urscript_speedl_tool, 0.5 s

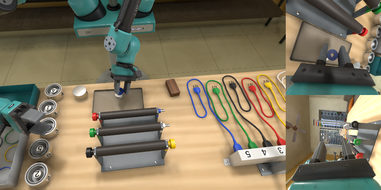R -297 504 235, 95 -11 -30, 3 97 -26, 44. L -80 627 450, -14 77 -62, -90 -36 -25, 31. Camera 714, 1 83 56, 100 -2 0

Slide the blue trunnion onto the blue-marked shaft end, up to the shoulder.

speedl(in_tool([0.000, 0.000, 0.000, 0.00, 0.00, 0.00]), a=5) # right
rq_move(136) # right
speedl(in_tool([0.087, -0.118, -0.018, -0.18, -0.20, -0.66]), a=5) # left
rq_move(252) # left
